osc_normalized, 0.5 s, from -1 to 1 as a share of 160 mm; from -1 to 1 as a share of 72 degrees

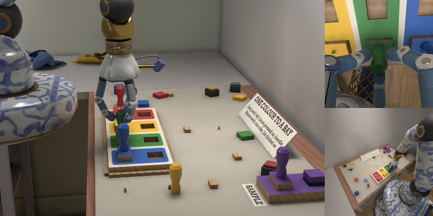R 338 -120 102, 1 0 -100, -55 -83 -1, 27, tips 0 -21 146, 20 9 145, -18 12 146. Base. Camera 296 -1231 507, 12 94 -33, 99 -12 0

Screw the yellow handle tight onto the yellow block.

[0.000, 0.000, 0.049, 0.000, 0.000, 0.000, 0.44, 0.000, -0.010, 0.005, -0.001, 0.015, 0.010, -0.006, -0.003, 0.006, 0.000, 0.000, 0.000]
